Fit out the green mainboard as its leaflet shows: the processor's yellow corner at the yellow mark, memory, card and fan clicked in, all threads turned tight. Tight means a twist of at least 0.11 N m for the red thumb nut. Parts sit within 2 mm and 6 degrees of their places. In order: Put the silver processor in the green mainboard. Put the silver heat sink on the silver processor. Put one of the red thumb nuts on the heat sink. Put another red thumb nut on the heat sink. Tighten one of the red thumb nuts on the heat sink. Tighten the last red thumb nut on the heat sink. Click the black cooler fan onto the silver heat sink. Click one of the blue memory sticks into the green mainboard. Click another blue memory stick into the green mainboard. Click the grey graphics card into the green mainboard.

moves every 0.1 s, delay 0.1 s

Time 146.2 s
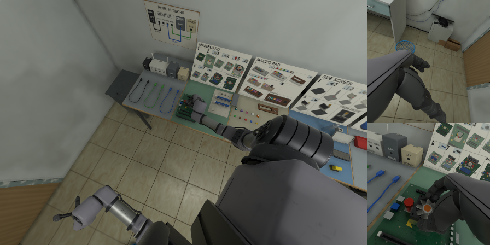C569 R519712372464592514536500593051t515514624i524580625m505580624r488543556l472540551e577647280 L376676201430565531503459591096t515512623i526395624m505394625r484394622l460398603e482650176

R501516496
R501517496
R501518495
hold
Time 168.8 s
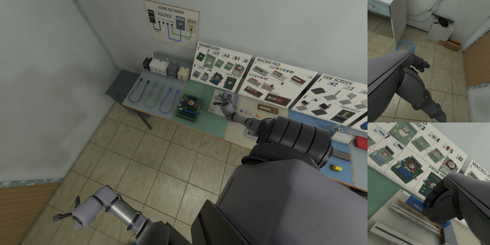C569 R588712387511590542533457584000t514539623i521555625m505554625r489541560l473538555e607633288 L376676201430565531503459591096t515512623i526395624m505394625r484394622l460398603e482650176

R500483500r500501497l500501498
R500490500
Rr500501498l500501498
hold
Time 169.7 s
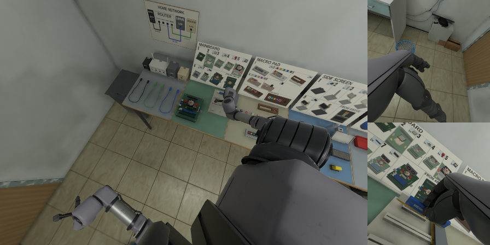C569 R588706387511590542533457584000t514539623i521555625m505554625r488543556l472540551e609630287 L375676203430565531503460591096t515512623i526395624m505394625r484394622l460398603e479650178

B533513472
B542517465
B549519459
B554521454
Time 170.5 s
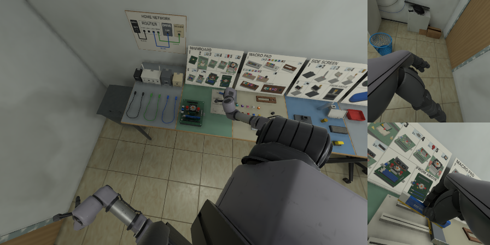C569 R579704389512590542536457583000t514539623i521555625m505554625r488543555l472540551e597628289 L361674212431564533506460591096t515512623i526395624m505394625r484394622l460398603e462648185

B562523447
B557522452
B552520456
B546518460
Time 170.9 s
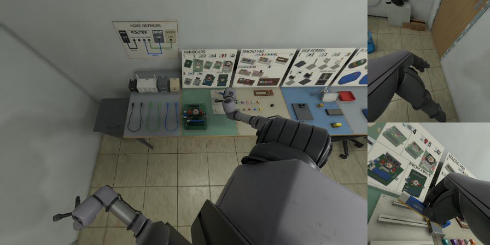C569 R580707393511590542534457584000t514539623i521555625m505554625r488543555l472540551e601631293 L365677211430564531504460591096t515512623i526395624m505394625r484394622l460398603e468651186

B539515466
B531512473
B521509481
B512505489
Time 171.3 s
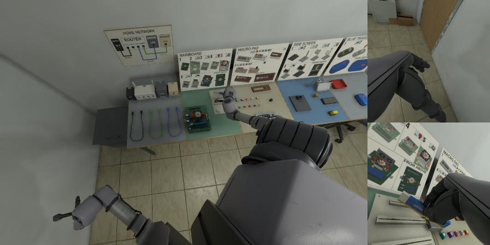C569 R581706391511590542533457584000t514539623i521555625m505554625r488543555l472540551e605630292 L369676207430564531503460591096t515512623i526395624m505394625r484394622l460398603e475650181

hold
hold
hold
hold
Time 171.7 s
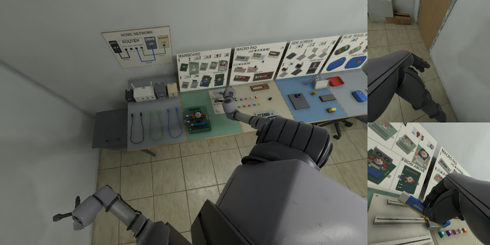C569 R581707393510590542531457585000t514539623i521555625m505554625r488543555l472540551e605631294 L372677203430565529501459591096t515512623i526395624m505394625r484394622l460398603e479651180

hold
hold
R494492492499498500500
R486484482499496500500
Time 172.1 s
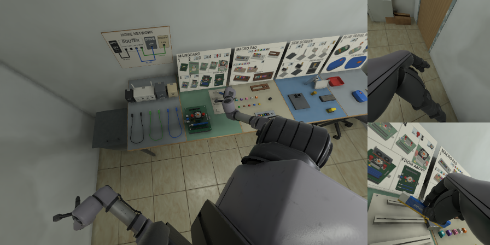C569 R582707391511590542533457584000t514539623i521555625m505554625r488543555l472540551e606631292 L371677205430565530502459591096t515512623i526395624m505394625r484394622l460398603e477651180

R479480472498494500500
R472481464497492500500
R468488459496490501500
R466496456496490501500
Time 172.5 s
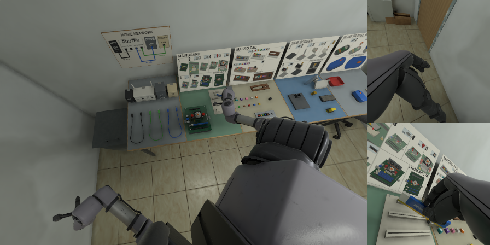C569 R574700380507591540525459588000t514539623i521555625m505554625r488543555l472540551e613626288 L371677205430565530502459591096t515512623i526395624m505394625r484394622l460398603e477651180

R465500454496490501500
R464500454496489501500
R465500455496489501500
R465500455496489501500
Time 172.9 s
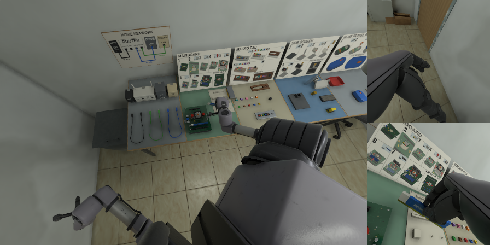C569 R557698358500594535510465593000t514539623i521555625m505554625r488543555l472540551e613631270 L371677205430565530502459591096t515512623i526395624m505394625r484394622l460398603e477651180

R464501455496489501500
R464502455496490500500
R466509456496490500500
R468517459496490501500
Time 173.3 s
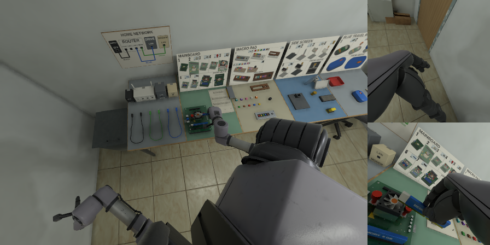C569 R543699341496595530498470595000t514539623i521555625m505554625r488543555l472540551e607635256 L371677205430565530502459591096t515512623i526395624m505394625r484394622l460398603e477651180

R474524467497492501500
R480527476498494501500
R488526487498496501500
R496520495
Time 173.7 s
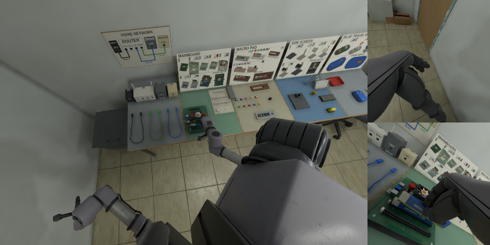C569 R532708327492596526487473595000t514539623i521555625m505554625r488543555l472540551e597639242 L371677205430565530502459591096t515512623i526395624m505394625r484394622l460398603e477651180

R500511500t509542473i498475487
hold
hold
hold
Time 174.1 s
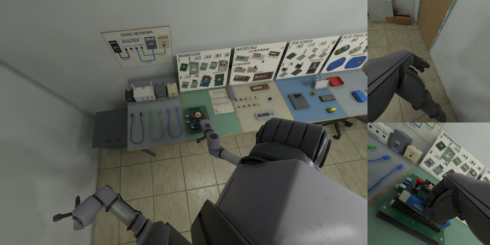C569 R530713325491596525486474596000t516539623i521554625m505553624r488543555l472540551e595640242 L371677205430565530502459591096t515512623i526395624m505394625r484394622l460398603e477651180

R500501500500499500500t507543472i498475486m500479487
R501504500499497501500
R501505501498496501500
R501505501
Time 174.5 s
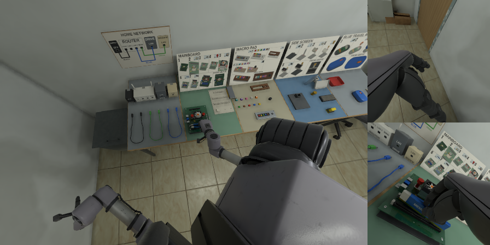C569 R531714325490597523483475595000t516539623i521554625m505553624r488543555l472540551e596640244 L371677205430565530502459591096t515512623i526395624m505394625r484394622l460398603e477651180

R500505500
R500505500
R500504500
R500500500
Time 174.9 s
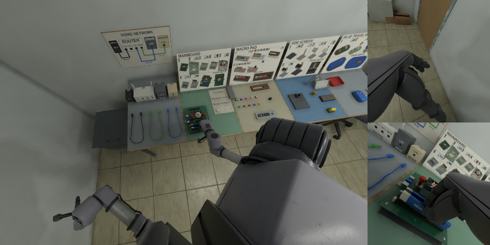C569 R530716326489597523482476595000t516539623i521554625m505553624r488543555l472540551e596640244 L371677205430565530502459591096t515512623i526395624m505394625r484394622l460398603e477651180

hold
hold
hold
R501500500
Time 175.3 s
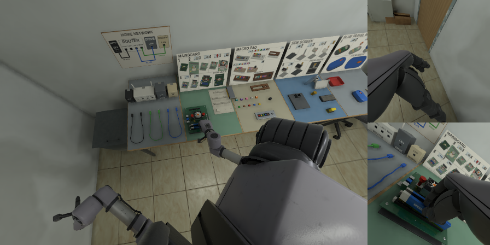C569 R530716325489597523482476595000t516539623i521554625m505553624r488543555l472540551e596640244 L371677205430565530502459591096t515512623i526395624m505394625r484394622l460398603e477651180

hold
hold
R500497500501501500500
R500492499502503500500
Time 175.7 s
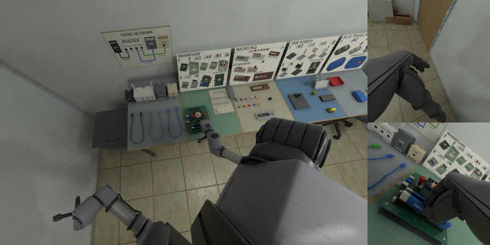C569 R531716325489597523482476595000t516539623i521554625m505553624r488543555l472540551e596640244 L371677205430565530502459591096t515512623i526395624m505394625r484394622l460398603e477651180

R500492499501503500500
R500496499
hold
hold
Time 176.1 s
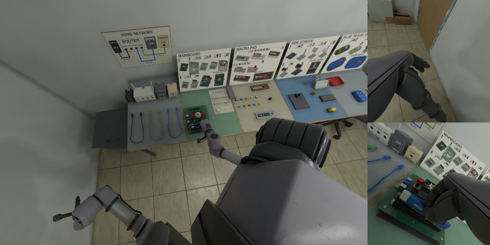C569 R531713325490597524485475596000t516539623i521554625m505553624r488543555l472540551e596640243 L371677205430565530502459591096t515512623i526395624m505394625r484394622l460398603e477651180

hold
R500500501499498500500t506543473m500480488
R500502502498495500500
R500502502497494500500
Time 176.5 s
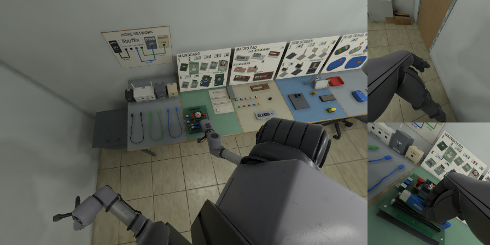C569 R531714326489597522482476595000t515539623i521554625m505553625r488543555l472540551e597640244 L371677205430565530502459591096t515512623i526395624m505394625r484394622l460398603e477651180

R500503501496494500500
R500503501497495500500
R501504501
R501504500
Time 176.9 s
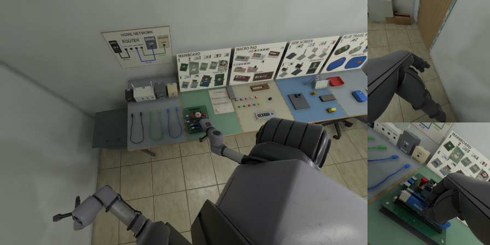C569 R531715326488598518475480595000t515539623i521554625m505553625r488543555l472540551e598639245 L371677205430565530502459591096t515512623i526395624m505394625r484394622l460398603e477651180

R499504500
R499503500
hold
hold
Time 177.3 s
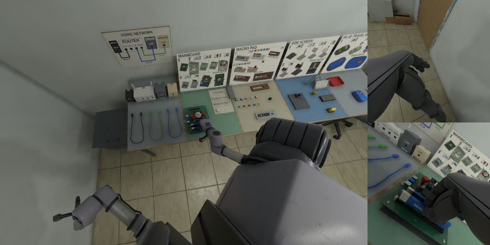C569 R530716326488598518475480595000t515539623i521554625m505553625r488543555l472540551e598640246 L371677205430565530502459591096t515512623i526395624m505394625r484394622l460398603e477651180

R501501500
R501498499502504500500
R501494498504507500500
R500493498504507499500
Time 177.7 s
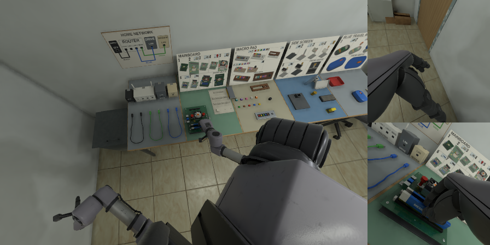C569 R531715325489597521480477595000t515539623i521554625m505553625r488543555l472540551e597640244 L371677205430565530502459591096t515512623i526395624m505394625r484394622l460398603e477651180

R499493499504506499500
hold
hold
hold
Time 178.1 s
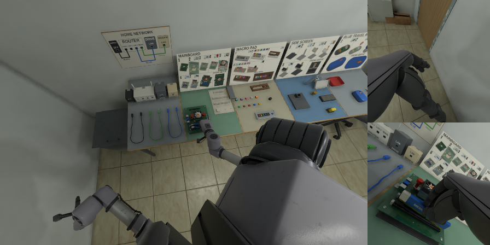C569 R531713325491596525485474595000t515539623i521554625m505553625r488543555l472540551e595640242 L371677205430565530502459591096t515512623i526395624m505394625r484394622l460398603e477651180

hold
hold
Ri498474485
R500501500499499501500
R500503501496495501500
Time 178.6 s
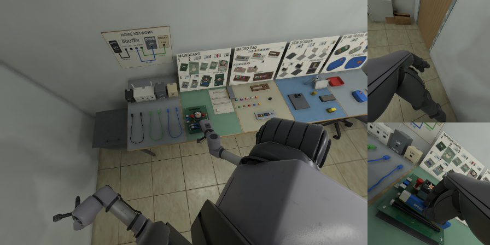C569 R530713325490596525485474595000t515538623i521554625m505553625r488543555l472540551e596640243 L371677205430565530502459591096t515512623i526395624m505394625r484394622l460398603e477651180

R501504502495494501500
R501504502496495501500
R500505501498497500500
R500506500
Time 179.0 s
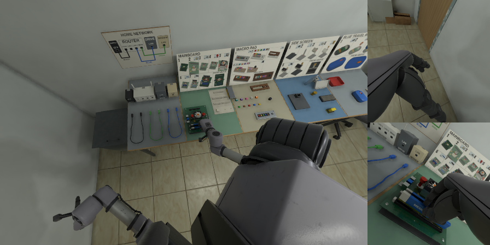C569 R531715326488598518478479595000t515538623i521554625m505553625r488543555l472540551e598640245 L371677205430565530502459591096t515512623i526395624m505394625r484394622l460398603e477651180

R499504500
hold
hold
R500498499502503500500
R500494498504506500500
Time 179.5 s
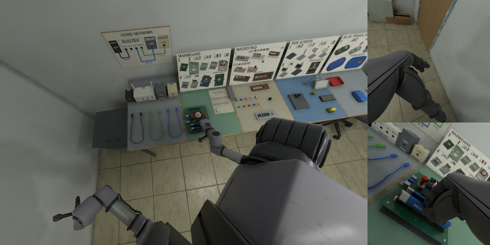C569 R530716326488598519478479595000t515538623i521554625m505553625r488543555l472540551e597640245 L371677205430565530502459591096t515512623i526395624m505394625r484394622l460398603e477651180

R499493498504506499500
R499493498503505499500
hold
hold
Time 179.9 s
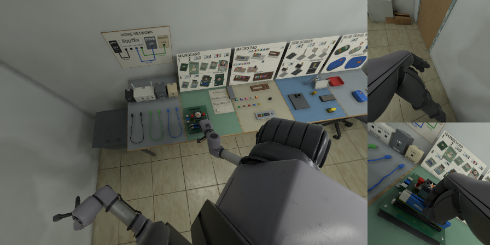C569 R530713325491597525486474596000t515538623i521554625m505553625r488543555l472540551e595640242 L371677205430565530502459591096t515512623i526395624m505394625r484394622l460398603e477651180

hold
R501501501499498501500
R501502501497496501500
R502503502495495500500
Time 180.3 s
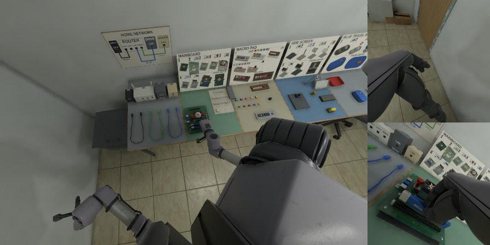C569 R530713325490597524485475596000t515538623i521554625m505553625r488543555l472540551e596640242 L371677205430565530502459591096t515512623i526395624m505394625r484394622l460398603e477651180

R501504501496496500500
R500505501498498500500
R500506500499499500500
R500504500
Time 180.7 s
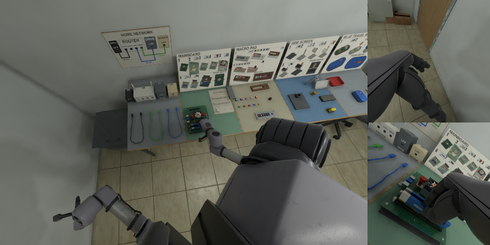C569 R531715325489598518480480596000t515538623i521554625m505553625r488543555l472540551e597640245 L371677205430565530502459591096t515512623i526395624m505394625r484394622l460398603e477651180

R500502500
hold
hold
hold
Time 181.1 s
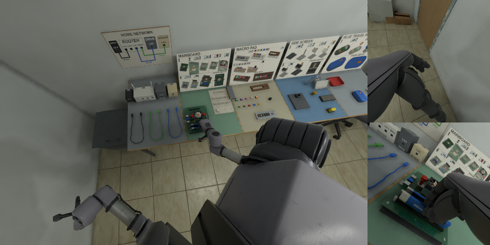C569 R531716326489598518479480596000t515539623i521554625m505553625r488543555l472540551e597640245 L371677205430565530502459591096t515512623i526395624m505394625r484394622l460398603e477651180

R501504499
R501507498
R502509497500500499500
R502510496500500498500
R502513496500500498500
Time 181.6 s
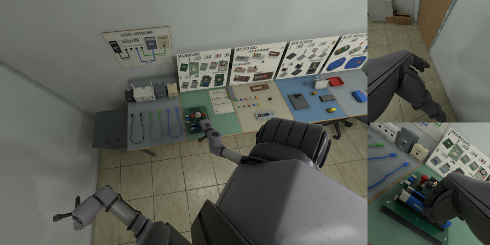C569 R530717325489598519479479596000t515539623i521554625m505553624r488543555l472540551e597640245 L371677205430565531502459591096t515512623i526395624m505394625r484394622l460398603e477651180

R503514496499500498500t508544471i498477488m500478486
R503515495499501498500
R503513496
R504514495
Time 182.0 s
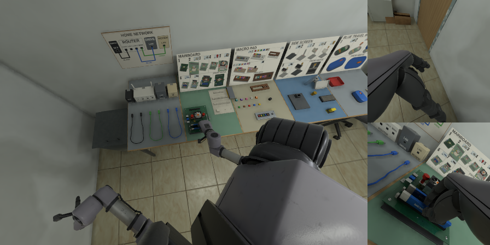C569 R530718325491598520479479595000t515539623i521554625m505553624r488543555l472540551e595641244 L371677205430564531502459591096t515512623i526395624m505394625r484394622l460398603e477651180

R504516495
hold
R504516495
hold
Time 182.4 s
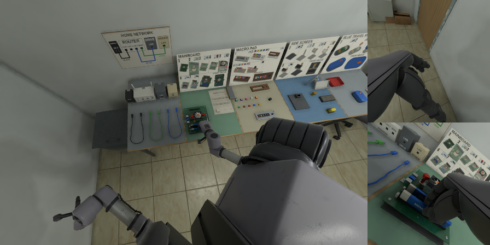C568 R530719325491597520479478595000t515540623i521555625m505554624r488543555l472540551e595641244 L371678205430564531502459591096t515512623i526395624m505394625r484394622l460398603e477651180

hold
R501504499499500499500
R502506500498500499500
R502506501
R501502501
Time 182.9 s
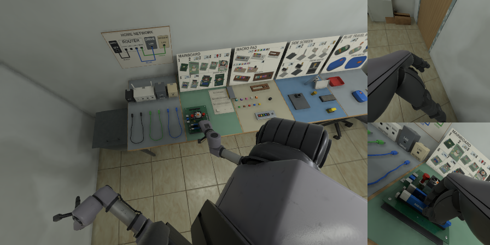C569 R527716323491598519477479595000t515539623i521555625m505554624r488543555l472540551e593639243 L368675202430565530502459591096t515512623i526395624m505394625r484394622l460398603e475650178

hold
hold
hold
R501500502
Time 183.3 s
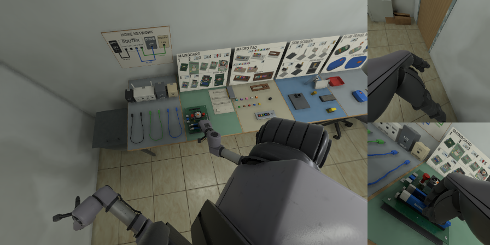C569 R527716323491598519478480595000t515539623i521555625m505554624r488543555l472540551e593639243 L368675202430565530502459591096t515512623i526395624m505394625r484394622l460398603e475650178

R501497503
hold
hold
hold
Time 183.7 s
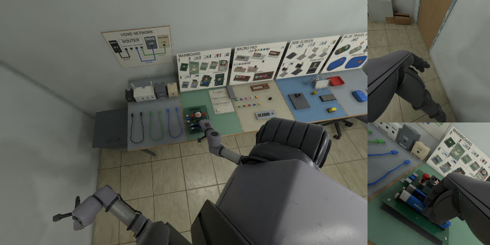C568 R529716328492598518479480596000t515539623i521555625m505554625r488543555l472540551e593639247 L368675208430565531503460591096t515512623i526395624m505394625r484394622l460398603e475649183

Rt505534482i499482491m500482490
R501499503t501513495i499494497m500494497
Rt500499500i500501500m500501500
hold
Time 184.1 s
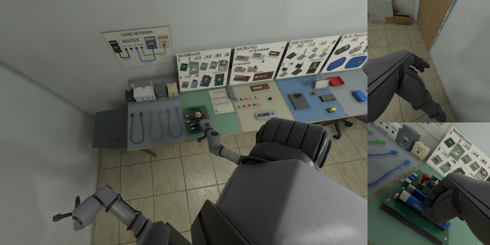C569 R529718327491598518477480595002t515538624i521555625m505554625r488543555l472540551e596641247 L372677203429565529501459591096t515512623i526395624m505394625r484394622l460398603e478651180

R501497501i500501500m500501500
R500495501t500501499i500501500m500501500
R500491501t500500499i500502500m500502500
R499488500t500500499
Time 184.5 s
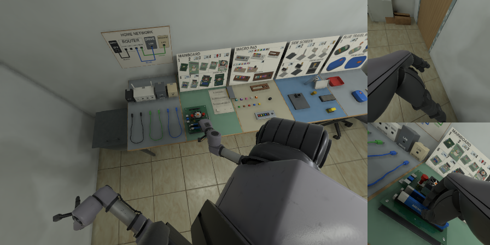C569 R531716326491598518478480596006t515535623i521557625m505556625r488543555l472540551e596641245 L371677205430565530502459591096t515512623i526395624m505394625r484394622l460398603e477651180

R500488500i500501500
R500490500t500499501m500501500r500499504l500499503
R500494500m500501500r500499505l501498505
Rm500501500r500499506l501498506
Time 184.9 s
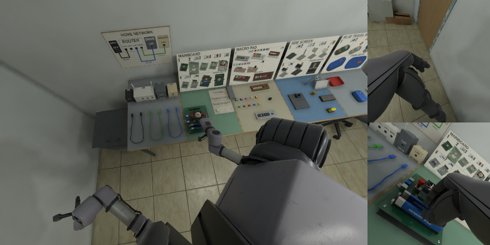C569 R531711326491598518478480596008t515535623i521558625m505557625r488542558l472540552e597640244 L371677205430565530502459591096t515512623i526395624m505394625r484394622l460398603e477651180

Ri500501500m500501500r500499505l500499505
Rr500499505l500499504
hold
Rt500495501i501507502m500497498
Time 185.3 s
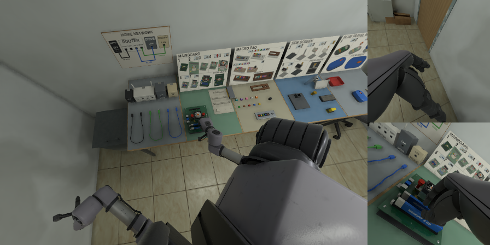C569 R531711326492598519478480596009t515535624i522559625m505558625r489541564l473538559e597640244 L371677205430565530502459591096t515512623i526395624m505394625r484394622l460398603e477651180

Rt499481503i502522504m500487485
Rt499465502i503536502m500483467
Rt500461498i504536497m500489457
Rt501472496i503523496m500499467r500500501
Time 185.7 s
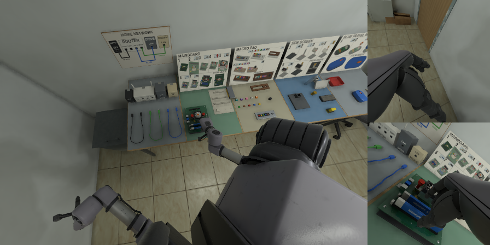C569 R531711326492598519478480596042t514509627i524589629m505542599r489541565l473537559e597640244 L371677205430565530502459591096t515512623i526395624m505394625r484394622l460398603e477651180

Ri501511497
hold
Rt500498499
R502499501500501500500t500505501i500498500
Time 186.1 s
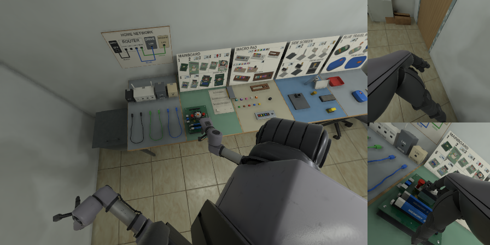C569 R531711326492598519478480596071t515489623i526605625m505544575r489541566l473537559e597640244 L371677205430565530502459591096t515512623i526395624m505394625r484394622l460398603e477651180

R511495509500507502500t500509501i500495501
R521491518500513505500t499511501i499492501
R533489528500520508500t500511500i499491500
R542491534500525510500t500510500i499490500
